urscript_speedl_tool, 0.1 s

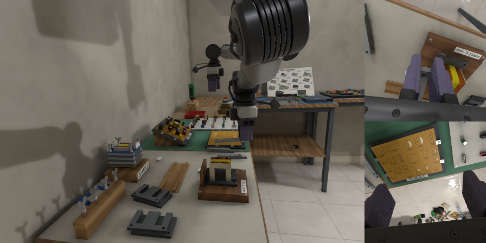R 154 126 1125, 0 100 0, 30 0 95, 94. L 190 239 690, 1 100 0, -6 0 -100, 15. Base. Camera 379, -2 25 97, 100 7 0

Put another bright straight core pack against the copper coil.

speedl(in_tool([0.000, 0.000, 0.000, 0.00, 0.00, 0.00]), a=5) # right
rq_move(0) # right
speedl(in_tool([-0.062, 0.206, -0.046, 0.01, 0.01, 0.30]), a=5) # left
rq_move(255) # left
set_base([0.000, 0.000, 0.00])
